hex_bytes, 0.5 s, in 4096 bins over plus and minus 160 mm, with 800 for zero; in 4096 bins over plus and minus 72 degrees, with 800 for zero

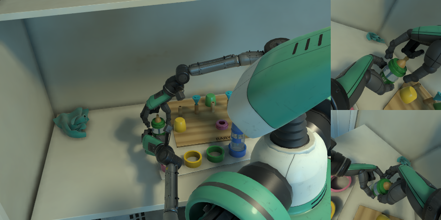R -78 756 996, 0 100 1, -100 0 -6, 59, tips 15 9 124, 24 83 125, 7 84 125, -10 40 66, -21 39 59. L -81 815 1002, 25 34 91, 96 -1 -26, 45, tips 16 -12 124, 24 -71 125, 7 -73 125, -10 -43 56, -22 -42 51. Base. Camera 883, -4 57 82, 100 6 0

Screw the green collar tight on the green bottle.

7F57CC8098067FE2646C88058288007F37D18008017D4800800800800800800800801801804800800800AFF800800800800800800800800800800800800800800800800800800
